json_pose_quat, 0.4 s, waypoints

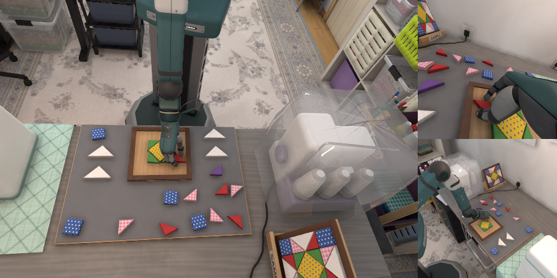R 545 190 38, 4 34 -94, 99 -11 0, 15, tips 15 26 125, 15 68 126, 6 44 74. Base. Camera 937 280 782, -56 -1 -83, -23 96 14
{"arm": {"position": [0.545, 0.190, 0.038], "rotation": [0.116, -0.734, -0.656, -0.129], "gripper": 0.015, "thumb": [0.015, 0.026, 0.125], "index": [0.015, 0.068, 0.126], "middle": [0.006, 0.044, 0.074]}, "base": [0.000, 0.000, 0.000]}

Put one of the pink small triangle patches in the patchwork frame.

{"arm": {"position": [0.560, 0.186, 0.067], "rotation": [0.099, -0.722, -0.676, -0.110], "gripper": 0.020, "thumb": [0.015, 0.022, 0.125], "index": [0.015, 0.071, 0.126]}}
